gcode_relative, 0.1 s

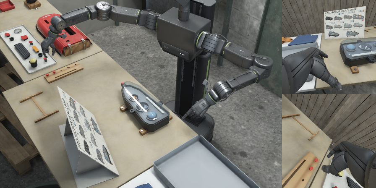R 619 -558 149, 0 0 -100, 96 -26 0, 16, tips 13 19 105, 13 60 105, 5 36 62, -8 34 55, -18 33 50. L 483 342 119, 0 -55 -84, -100 1 0, 60, tips 13 11 103, 13 -87 104, 5 -37 62, -8 -33 56, -18 -32 50. Base. Camera 1528 933 1311, -56 -49 -67, -64 77 -3

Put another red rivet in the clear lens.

T1 G91 G1 X0.1 Y-0.2 Z-19.0 A0.0 B0.0 C0.0 S16.3
